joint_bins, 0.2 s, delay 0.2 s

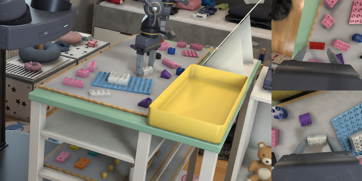R joints -33 71 -20 73 0 46 34, 535 -2 28, 0 0 -100, -17 -99 0, 74. L joints 30 41 -5 89 -20 41 -3, 446 441 57, 0 0 -100, 29 -96 0, 74. Torso joints 535. Base. Camera 1007 -1461 545, -30 88 -37, 92 36 12

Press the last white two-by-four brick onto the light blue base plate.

129 128 128 127 128 128 128 123 128 128 128 128 128 128 128 171 128 128 128 128
